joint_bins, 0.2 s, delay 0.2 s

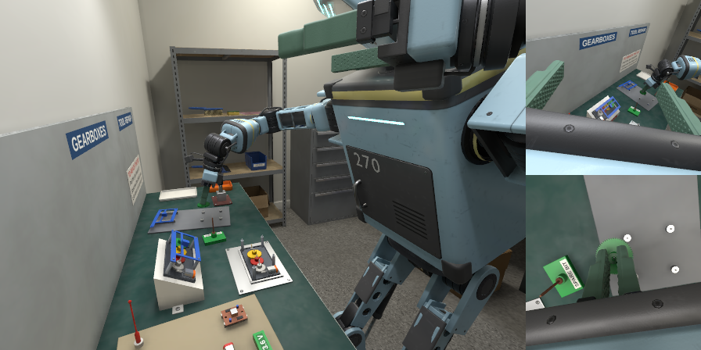R joints 91 72 -84 108 -114 68 50, 498 -412 101, 32 -5 -95, -16 -99 0, 10. L joints 60 78 -7 136 -71 33 -4, 402 201 499, 56 -83 -7, -83 -55 -6, 110. Torso joints 456. Base. Camera 560 470 460, -30 -91 -30, -95 32 -2

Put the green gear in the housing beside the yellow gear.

135 122 122 149 126 135 138 18 129 128 128 128 128 129 128 255 127 128 128 128
